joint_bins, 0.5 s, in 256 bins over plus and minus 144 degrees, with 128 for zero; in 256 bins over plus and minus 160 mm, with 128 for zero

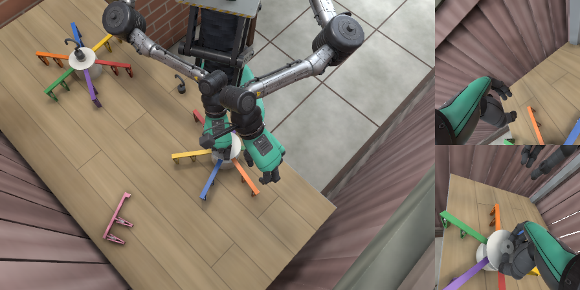R joints 69 1 -76 76 36 -72 53, 519 160 96, -3 2 -100, 93 36 -2, 15, tips 17 26 107, 17 67 108, 6 45 63, -10 43 56, -22 41 51. L joints 85 38 -70 82 41 -105 89, 610 269 235, 3 1 -100, -55 -84 -3, 33, tips 15 -23 125, 24 -71 126, 6 -71 125, -9 -40 66, -21 -39 60. Torso joints 305. Base. Camera 856 235 1023, -34 -10 -94, -27 96 0

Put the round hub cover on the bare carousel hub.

126 128 127 126 127 130 128 0 128 128 128 128 128 128 128 128 128 128 128 128 128 128 128 128 128 128 128 128 128 128 86 128 128 128 128 128 128 128 128 128 128 128 128 128 128 128 128 128 128 128
